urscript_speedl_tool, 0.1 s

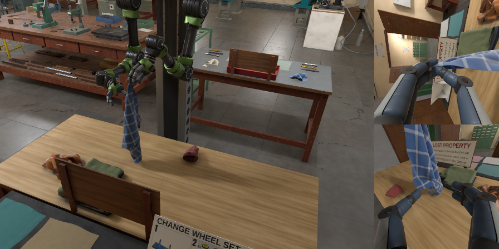R -363 771 1461, 30 27 -91, -95 0 -31, 60, tips 0 -39 146, 12 38 147, -12 38 147. L -247 571 1299, -48 34 -81, 13 94 32, 0, tips 0 0 143, 12 -6 149, -12 -2 146. Base. Camera 1832, 2 53 85, 100 -3 0

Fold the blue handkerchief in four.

speedl(in_tool([0.000, 0.000, 0.000, 0.00, 0.00, 0.00]), a=5) # right
rq_move(132) # right
set_thumb([0.000, 0.000, 0.000]) # right
set_index([0.000, 0.000, 0.000]) # right
set_middle([0.000, 0.000, 0.000]) # right
speedl(in_tool([0.000, 0.000, 0.000, 0.00, 0.00, 0.00]), a=5) # left
rq_move(255) # left
set_thumb([0.000, 0.000, 0.000]) # left
set_index([0.000, 0.000, 0.000]) # left
set_middle([0.000, 0.000, 0.000]) # left
set_base([0.000, 0.000, 0.00])
